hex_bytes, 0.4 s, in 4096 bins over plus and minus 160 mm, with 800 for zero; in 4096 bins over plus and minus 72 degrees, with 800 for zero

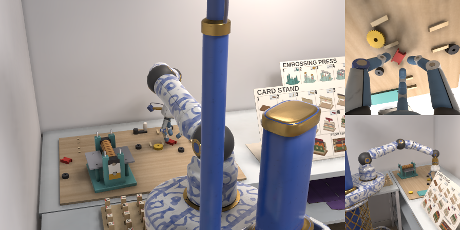R -9 889 1703, 0 100 0, 62 0 79, 37, tips 0 -38 147, 18 10 146, -18 11 147. Base. Camera 935, 0 43 91, 100 1 0

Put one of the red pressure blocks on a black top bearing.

8018048D1800800800BCA800800800800800800800800800800800800
